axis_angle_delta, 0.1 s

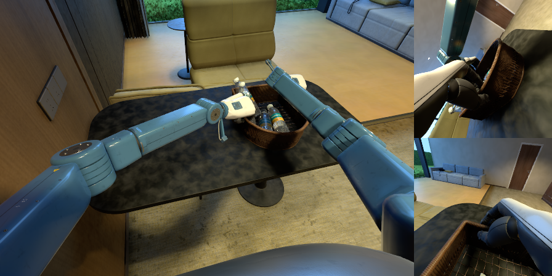R 985 -683 860, 49 -18 -86, -4 -98 18, 0, tips 22 63 175, 29 85 177, 5 83 178, -18 82 172, -39 83 155. L 828 -377 862, 46 -33 -83, -2 93 -38, 3, tips 21 -59 176, 29 -79 178, 6 -86 177, -17 -92 172, -39 -82 155. Camera 144 -27 1514, 67 -17 -72, -25 -97 0

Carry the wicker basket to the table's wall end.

right position: -0.3 0.0 2.6; rotation: -0.20 -0.57 -0.80 0.4; thumb: 0.4 2.6 -1.2; index: 0.0 -1.4 -0.5; middle: 0.1 -0.9 -0.4; ring: 0.0 -0.4 -0.2; little: 0.0 -0.1 0.0
left position: -0.2 0.0 2.7; rotation: -0.92 -0.38 -0.03 0.8; gripper: 0.0; thumb: 0.4 -2.9 -1.3; index: -0.1 1.8 -0.7; middle: 0.0 0.6 -0.3; ring: 0.0 0.3 -0.1; little: 0.0 0.0 0.0
